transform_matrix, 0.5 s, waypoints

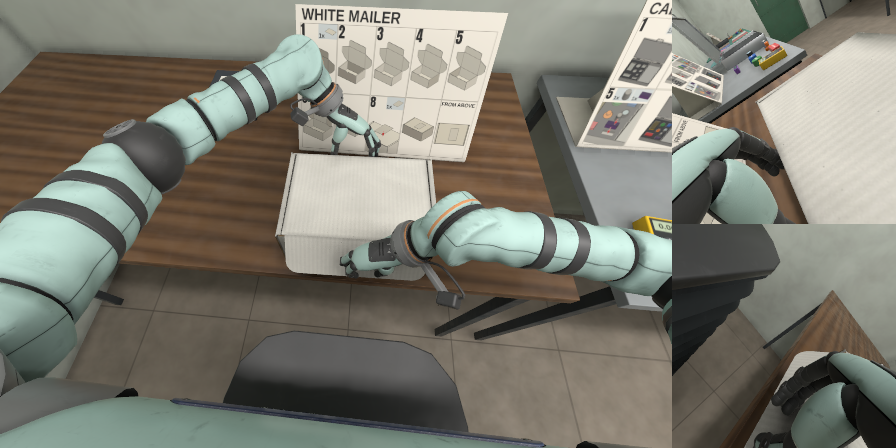R 298 -25 80, 6 1 -100, -2 100 0, 27, tips 13 20 104, 18 59 106, 4 60 106. L 543 18 96, -24 0 -97, -8 100 2, 64, tips 11 -2 105, 16 -78 106, 4 -80 105. Base. Head 6 54. Camera 129 7 568, 47 6 -88, 10 -100 -1
right matrix: -0.998 -0.018 0.058 0.298 -0.017 1.000 0.005 -0.025 -0.058 0.004 -0.998 0.080; gripper: 0.027; thumb: 0.013 0.020 0.104; index: 0.018 0.059 0.106; middle: 0.004 0.060 0.106
left matrix: -0.968 -0.080 -0.238 0.543 -0.081 0.997 -0.002 0.018 0.237 0.017 -0.971 0.096; gripper: 0.064; thumb: 0.011 -0.002 0.105; index: 0.016 -0.078 0.106; middle: 0.004 -0.080 0.105
base: 0.000 0.000 0.000
head: 0.098 0.949

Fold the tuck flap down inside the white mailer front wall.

right matrix: -0.998 -0.010 0.069 0.301 -0.010 1.000 0.000 -0.025 -0.069 0.000 -0.998 0.080; gripper: 0.028; middle: 0.002 0.060 0.106
left matrix: -0.968 -0.071 -0.239 0.542 -0.073 0.997 0.000 0.018 0.238 0.018 -0.971 0.095; gripper: 0.063; thumb: 0.013 -0.002 0.105; index: 0.018 -0.078 0.106; middle: 0.004 -0.079 0.105
